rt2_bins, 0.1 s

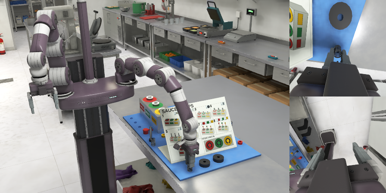R 360 -311 445, 0 0 -100, 0 -100 0, 94. L 529 342 55, 0 0 -100, 100 0 0, 25. Base. Camera 1785 -412 1023, -86 35 -37, 40 92 -4

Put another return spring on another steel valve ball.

0 128 128 128 128 128 128 0 127 128 136 128 128 128 210 128 128 128
